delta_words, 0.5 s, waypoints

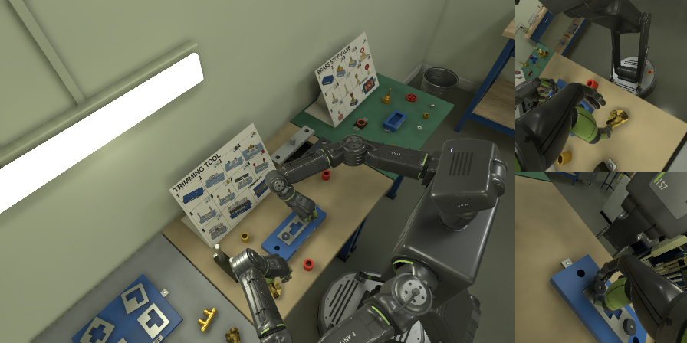R 113 1082 606, 1 100 0, 93 -1 -37, 24, tips 15 26 124, 25 63 126, 6 68 126, -10 40 66, -22 39 60. L -7 1052 343, -13 99 -5, -92 -14 -38, 43, tips 15 -18 124, 24 -75 125, 6 -76 125, -10 -40 66, -21 -39 59. Base. Camera 1143, -5 79 60, 100 6 0

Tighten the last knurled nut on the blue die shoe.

R down 2 near 3 tipaway 1 cw 66 close 19t502525492i497488496m499487495r500500495l502501495 L right 0 close 1t500500500i500500500m500499500r500500500l500500500 B500500500
